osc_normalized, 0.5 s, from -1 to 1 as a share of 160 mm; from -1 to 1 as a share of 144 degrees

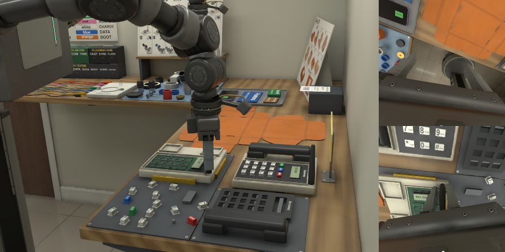R 579 -153 853, 0 0 -100, 18 -98 0, 20. L 494 396 1029, 0 0 -100, 0 -100 0, 110. Base. Camera 691 -1047 1240, -16 94 -31, 99 15 -5

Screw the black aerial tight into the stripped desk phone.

[0.002, -0.002, -0.002, -0.002, 0.001, 0.437, 0.64, 0.000, 0.000, 0.000, 0.000, 0.000, 0.000, -1.00, 0.000, 0.000, 0.000]
